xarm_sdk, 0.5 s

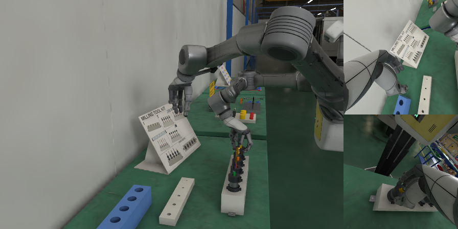R 433 -14 127, 0 0 -100, -96 28 0, 34, tips 15 26 134, 27 76 135, 7 77 135, -11 46 60. L 610 258 353, 0 0 -100, -73 68 0, 45, tips 14 -20 134, 26 -81 136, 7 -81 135, -11 -43 71. Base. Camera 239 1289 627, 36 -90 -25, -93 -37 -2
right.set_servo_cartesian([433.5, -13.8, 127.5, -179.9, 0.2, -106.2])
right.set_gripper_position(276)
right.move_thumb(14.6, 26.4, 133.9)
right.move_index(27.1, 75.6, 134.9)
right.move_middle(7.0, 76.9, 134.8)
right.move_ring(-10.8, 46.4, 60.1)
left.set_servo_cartesian([610.1, 258.4, 352.9, 179.8, 0.0, -132.9])
left.set_gripper_position(367)
left.move_thumb(13.6, -20.2, 133.8)
left.move_index(25.5, -81.3, 135.6)
left.move_middle(7.1, -81.1, 135.0)
left.move_ring(-10.6, -43.1, 71.0)
base.move(0.0, 0.0, 0.0)

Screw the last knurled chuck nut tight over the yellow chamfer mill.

right.set_servo_cartesian([433.1, -14.4, 126.9, -180.0, 0.2, -106.9])
right.set_gripper_position(338)
right.move_thumb(13.7, 21.0, 133.6)
right.move_index(27.1, 80.8, 134.9)
right.move_middle(6.7, 82.1, 134.9)
right.move_ring(-10.8, 45.9, 61.1)
left.set_gripper_position(369)
left.move_thumb(13.5, -20.2, 133.7)
left.move_index(25.3, -81.8, 135.6)
left.move_middle(7.3, -81.1, 135.8)
left.move_ring(-10.6, -43.2, 70.7)
base.move(0.0, 0.1, 0.0)
